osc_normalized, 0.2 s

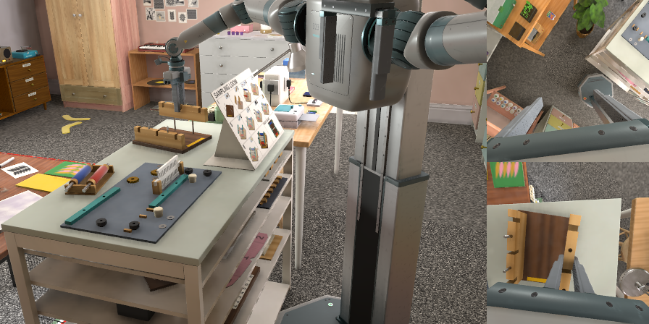R 272 -845 121, 0 0 -100, -83 -55 0, 22. L 384 418 496, 0 0 -100, 0 -100 0, 128. Base. Camera 923 1087 698, -41 -83 -38, -89 45 -2

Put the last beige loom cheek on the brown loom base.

[-0.006, 0.001, -0.139, 0.000, 0.000, 0.000, 1.00, 0.000, 0.000, 0.000, 0.000, 0.000, 0.000, -1.00, 0.000, 0.000, 0.000]
